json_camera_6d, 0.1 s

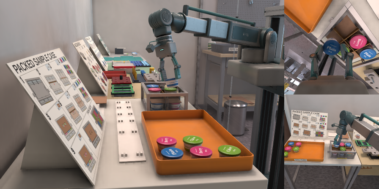R 113 -70 1055, 19 98 8, -75 9 66, 53. Camera 328, 0 -97 -24
{"arm": {"position": [0.113, -0.070, 1.055], "rotation": [-0.634, 0.186, -0.751, -0.750, 0.090, 0.655], "gripper": 0.053}}

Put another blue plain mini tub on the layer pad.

{"arm": {"position": [0.115, -0.063, 1.057], "rotation": [-0.634, 0.186, -0.751, -0.750, 0.089, 0.655], "gripper": 0.049}}
